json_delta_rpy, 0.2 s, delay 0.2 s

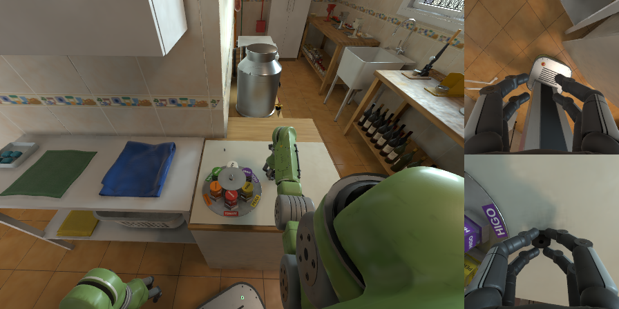R 469 -448 47, 0 1 -100, -18 -98 -1, 8, tips 20 -11 145, 18 13 145, -18 9 146, -18 -12 146. L 244 187 76, 0 0 -100, 36 -93 0, 40, tips 18 28 147, 18 -28 146, -18 -28 146, -18 28 147. Base. Camera 103 -38 754, 61 -30 -74, -45 -89 0

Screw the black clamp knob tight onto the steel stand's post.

{"right": {"grip": 0.00, "thumb": {"thumb_x": 0.0, "thumb_y": -2.0, "thumb_z": 2.0}, "index": {"index_x": 0.0, "index_y": 3.0, "index_z": 2.0}, "middle": {"middle_x": 0.0, "middle_y": 3.0, "middle_z": 2.0}, "ring": {"ring_x": 0.0, "ring_y": -3.0, "ring_z": 2.0}}, "left": {"grip": 0.31}}
